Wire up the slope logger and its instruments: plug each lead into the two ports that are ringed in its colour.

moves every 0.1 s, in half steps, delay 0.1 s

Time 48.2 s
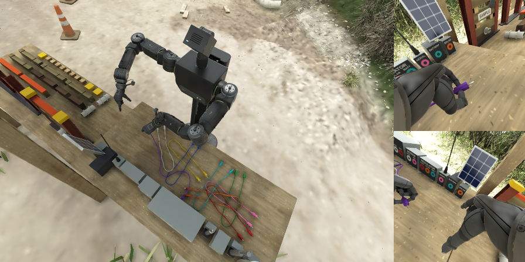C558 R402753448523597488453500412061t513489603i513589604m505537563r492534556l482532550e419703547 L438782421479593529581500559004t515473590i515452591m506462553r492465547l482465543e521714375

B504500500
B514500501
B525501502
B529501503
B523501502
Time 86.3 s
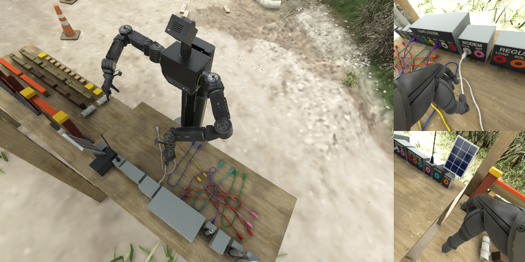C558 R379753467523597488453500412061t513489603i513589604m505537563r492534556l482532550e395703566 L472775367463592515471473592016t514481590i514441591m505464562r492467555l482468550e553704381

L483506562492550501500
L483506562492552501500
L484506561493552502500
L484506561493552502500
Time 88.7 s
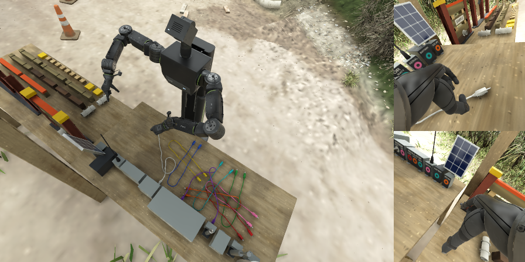C558 R378753467523597488453500412061t513489603i513589604m505537563r492534556l482532550e395702566 L456781422491594533596499527016t514481590i514441592m505464562r492467555l482468550e540705380

hold
hold
hold
hold
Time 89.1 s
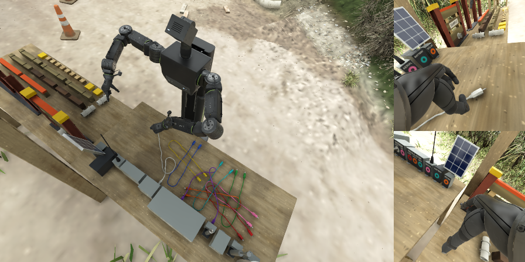C558 R378753467523597488453500412061t513489603i513589604m505537563r492534556l482532550e395703566 L456781424492594533597500523016t514481590i514441591m505464562r492467555l482468550e538704380

L501506508
L497516519502502501500
L493536536
L490552545
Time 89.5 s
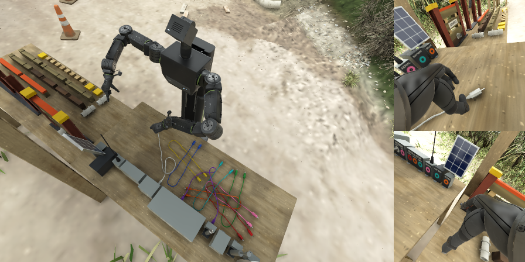C558 R378753467523597488453500412061t513489603i513589604m505537563r492534556l482532550e395703566 L455783426492594533597500522016t514481590i514441591m505464562r492467555l482468550e537707380

L493556539500502500500
L497550524
L499542510
L502536504
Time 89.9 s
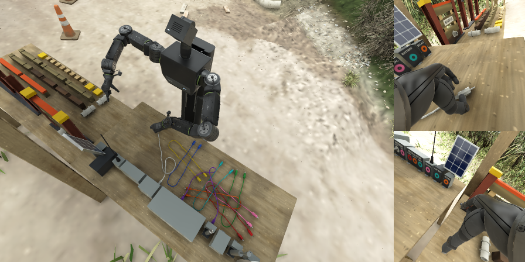C558 R378753467523597488453500412061t513489603i513589604m505537563r492534556l482532550e395703566 L454791431493594533598500522016t514481590i514441592m505464562r492467555l482468550e535715382

L503528500
L503520500
L503512500
hold
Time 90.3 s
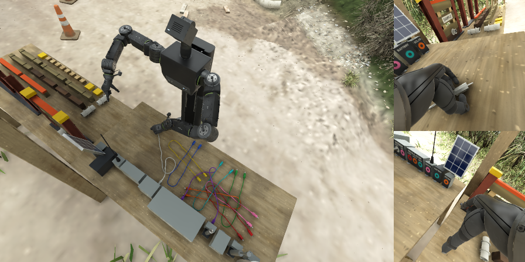C558 R378753467523597488453500412061t513489603i513589604m505537563r492534556l482532550e395703566 L454796431493594533598500522016t514481590i514441591m505464562r492467555l482468550e535719383

L502502501
hold
Lt501495500i501505500
hold
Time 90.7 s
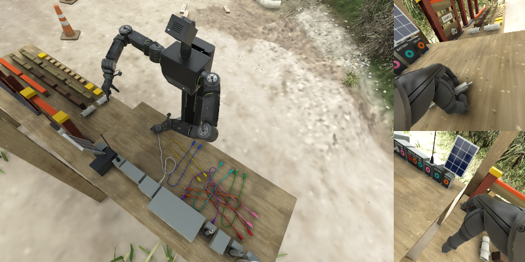C558 R378753467523597488453500412061t513489603i513589604m505537563r492534556l482532550e395703566 L454796431492594533598500522014t514480590i514442592m505464562r492467555l482468550e534720383

Li501505500
Li500505500
Lt500499500i500505500
Lt500498500i500505500
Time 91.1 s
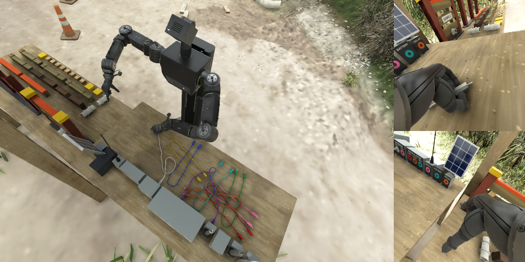C558 R378753467523597488453500412061t513489603i513589604m505537563r492534556l482532550e395703566 L454796431492594533598500522007t514475590i515448592m505464561r492467555l482468550e534720383

Lt500497500i500500499
Lt500497498i501504497
Lt502488494i503513492m500500498r500499498l500499498
Lt503480488i505520487m500500497r500500497l501500498
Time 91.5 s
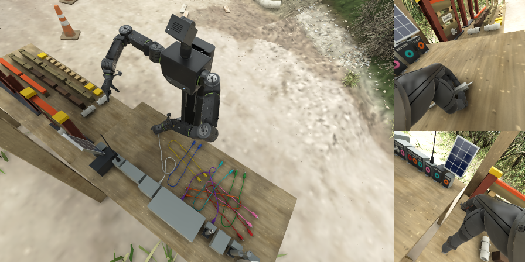C558 R378753467523597488453500412061t513489603i513589604m505537563r492534556l482532550e395703566 L454796431493594533598500522004t515474590i515450591m505464561r492466555l482467550e534720383

Lt503478487i505520486l501500498
Lt503478487i505521486m500500497r500500498l501500498
Li505521485r500500498
Lm500500497r500500498l500500498
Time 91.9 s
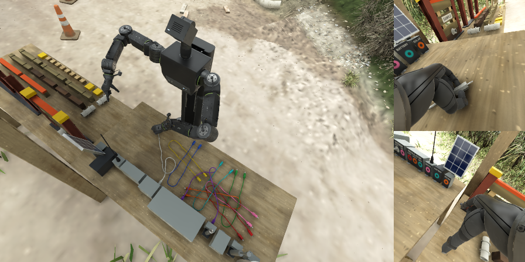C558 R378753467523597488453500412061t513489603i513589604m505537563r492534556l482532550e395703566 L454796431492594533598500522003t515473590i515451591m505464557r492466552l483467547e534720383

Lt502478486i505521484r500500498l500500498
hold
Lm500500498r500500498l500499498
hold
hold
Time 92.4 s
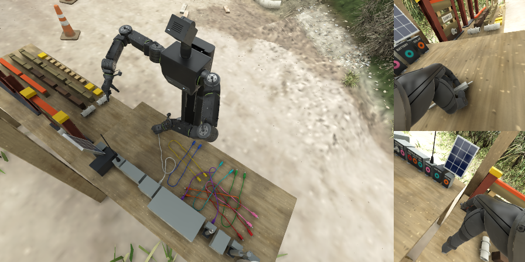C558 R378753467523597488453500412061t513489603i513589604m505537563r492534556l482532550e395703566 L454796431492594533598500522003t515473590i515451592m505464554r492467549l482466544e534720383

Lm500499499r500499499l500499499
L503496500
L503488500
L503476500e495474493
L502460501m500499499r500499499e495462490
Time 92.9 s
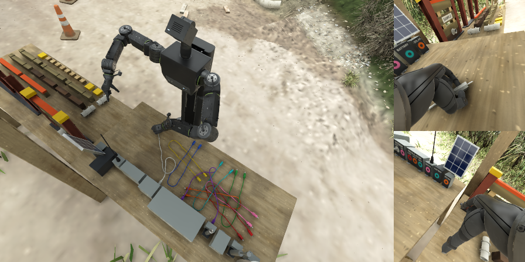C558 R378753467523597488453500412061t513489603i513589604m505537563r492534556l482532550e395703566 L454795431492594533598500522003t515473590i515451592m505463553r492466548l482465543e534719383

L502450501
L502442501
L503442500
L504448501
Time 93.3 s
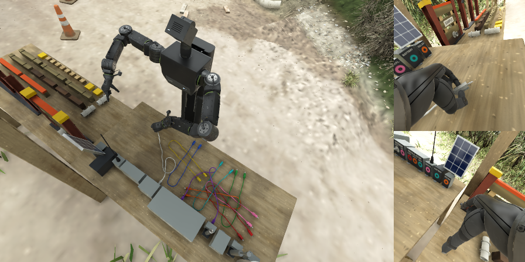C558 R378753467523597488453500412061t513489603i513589604m505537563r492534556l482532550e395703566 L454787431492594533598500522004t515473590i515451592m505462552r492465547l482465543e534712381

L504462501
hold
L502490501
hold
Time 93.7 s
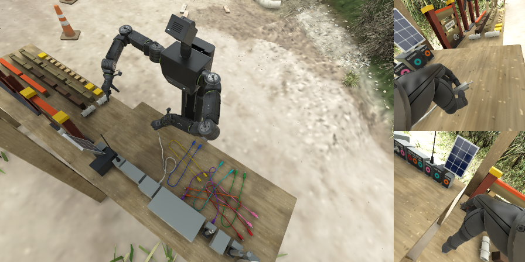C558 R378753467523597488453500412061t513489603i513589604m505537563r492534556l482532550e395703566 L454782431492594533598500522004t515473590i515451592m505462552r492465547l482465543e535708380

hold
hold
L508490488500492500500
L514480472501482498500
L522466453500468497500
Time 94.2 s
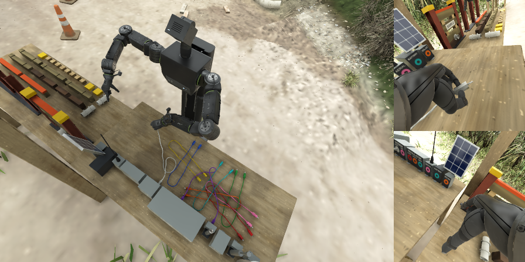C558 R378753467523597488453500412061t513489603i513589604m505537563r492534556l482532550e395703566 L454781430492594533597500523004t515473590i515451592m505462552r492465547l482465543e535708380

L528458440500458497500
L533456431500450497500e562476498
L536458425500448497500e561480503
L538466419501448496500e563480504
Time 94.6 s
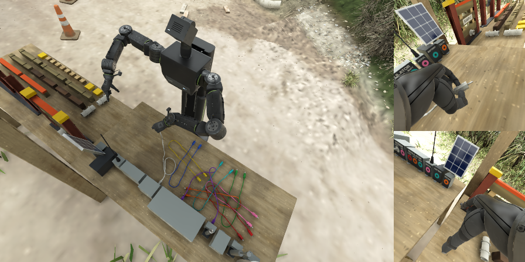C558 R379753467523597488453500412061t513489603i513589604m505537563r492534556l482532550e395703566 L459774419485594531588498548004t515472590i515451592m505462552r492465547l482465543e546705380

L541474416501448496500e563488507
L542486415501448496500e559494509
L544494416501446496500e553498509
L544502416501446496500e547502509
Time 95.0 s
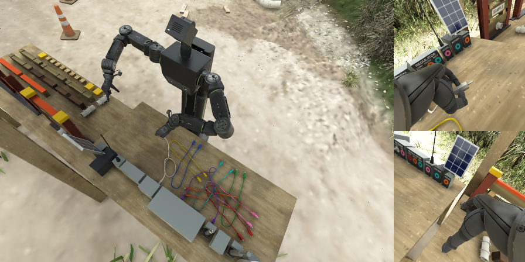C558 R378753467523597488453500412061t513489603i513589604m505537563r492534556l482532550e395703566 L465771406479594526571496570004t515472590i515451592m505462552r492465547l482465543e556703381

L545504415501446496500e542500510
L545506415501448496500
L544506416501448496500
L544506416501448496500
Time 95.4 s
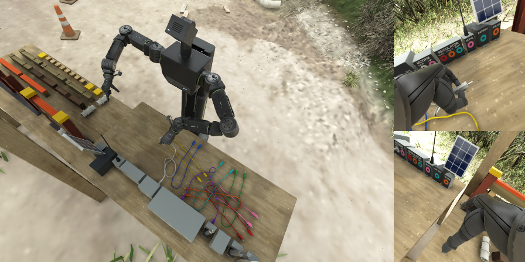C558 R379753467523597488453500412061t513489603i513589604m505537563r492534556l482532550e395703566 L471772392475594521548493588004t515472590i515451592m505462552r492465547l482465543e562703383

L544506416500446497500
L544506416501446498500
L544506416501446498500e515498505
L544506416503448497500
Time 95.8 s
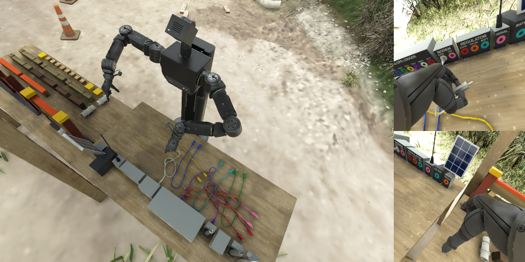C558 R379753467523597488453500412061t513489603i513589604m505537563r492534556l482532550e395703566 L478773379471595514520492598004t515472590i515451592m505462552r492465547l482465543e566704385

L545506415503448497500
L545506415503448497500
L544506416504446498500
L544504416503446500500
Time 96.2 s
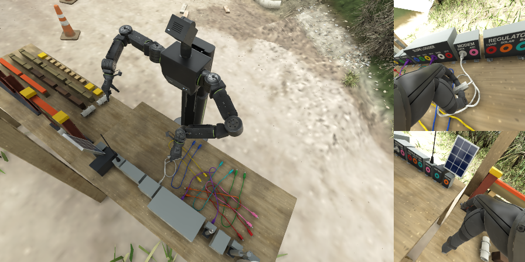C558 R379753467523597488453500412061t513489603i513589604m505537563r492534556l482532550e395703566 L485775365469595507492490599004t515472590i515451592m505462552r492465547l482465543e567704385

L544504416503446500500
L544504416501448498500e490500496
L544506416503448500500e484496494
L541506416503448500500
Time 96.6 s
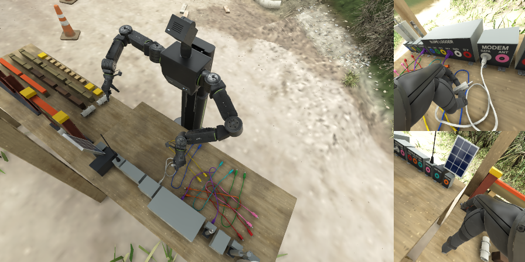C558 R379753467523597488453500412061t513489603i513589604m505537563r492534556l482532550e395703566 L491776351468595500464488592004t515472590i515451592m505462552r492465547l482465543e567704385

L542506415503446500500
L542506415503446500500
L541508416503448500500
L537516418503448500500
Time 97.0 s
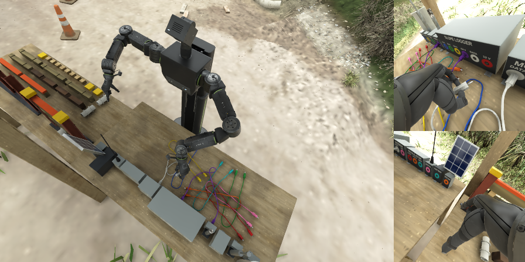C558 R379753467523597488453500412061t513489603i513589604m505537563r492534556l482532550e395703566 L498777337469595493439486578004t515472590i515451592m505462552r492465547l482465543e563705384

L528524421503448500500
L514538435502456501500
L501544450502464501500
L490544465
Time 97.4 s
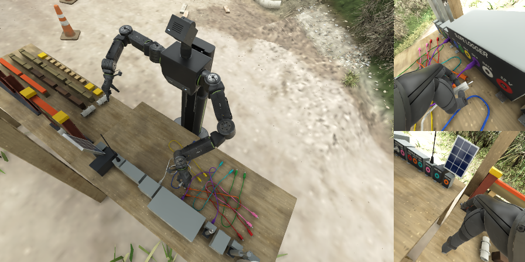C558 R379753467523597488453500412061t513489603i513589604m505537563r492534556l482532550e395703566 L501782326471595488421484560004t515472590i515451592m505462552r492465547l482465543e555708382

L488538474500488500500e449520495
L487526481
L492514485
hold
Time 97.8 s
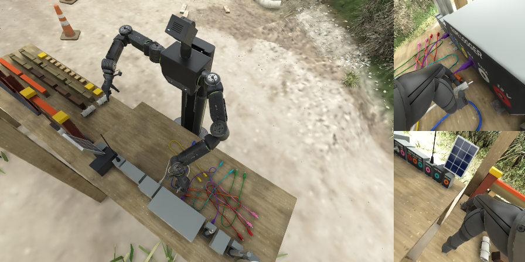C558 R379753467523597488453500412061t513489603i513589604m505537563r492534556l482532550e395703566 L499787322472595486418484555004t515472590i515451592m505462552r492465547l482465543e549711381

hold
L500500500
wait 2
L495498490496500502500
L490496481
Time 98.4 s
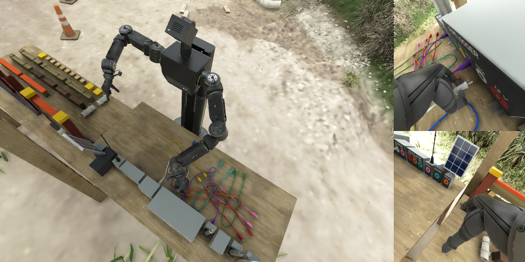C558 R379753467523597488453500412061t513489603i513589604m505537563r492534556l482532550e395703566 L499788321472595486418484556004t515472590i515451592m505462552r492465547l482465543e548711381

L487496478496502502500
L489496482
L491498486
L494498489499500502500
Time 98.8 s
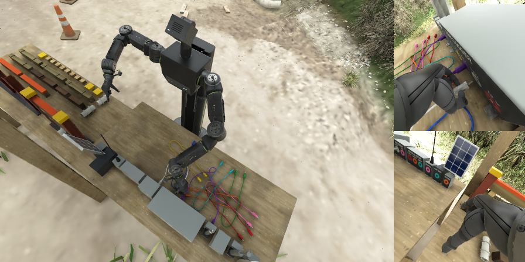C558 R379753467523597488453500412061t513489603i513589604m505537563r492534556l482532550e395703566 L497787318471595485419484556004t515472590i515451592m505462552r492465547l482465543e545712381

L495498490
L495498490
hold
hold
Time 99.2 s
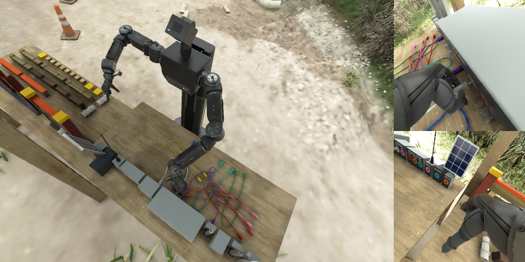C558 R379753467523597488453500412061t513489603i513589604m505537563r492534556l482532550e395703566 L496787316471594485419484556003t515472590i515451592m505462552r492465547l482465543e543713381

hold
hold
hold
L497500497
L495498493
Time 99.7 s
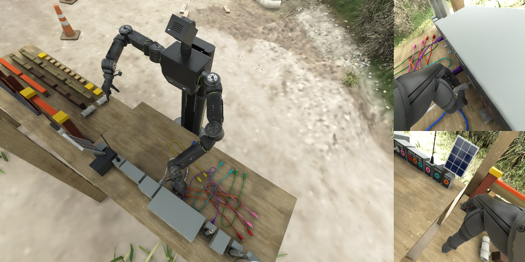C558 R379753467523597488453500412061t513489603i513589604m505537563r492534556l482532550e395703566 L496787316471594484419484556003t515472590i515451592m505462552r492465547l482465543e543713381

L494498492
L492498491
L489500491i505522482r499499500
L491500492
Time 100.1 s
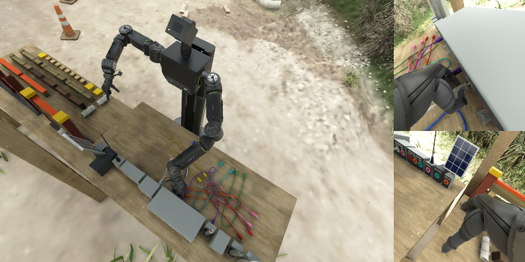C558 R379753467523597488453500412061t513489603i513589604m505537563r492534556l482532550e395703566 L495787315471594484419484556003t514472590i515451592m505462552r492465547l482465543e541713381

L489498491
L489498491
L487500491
L485500490
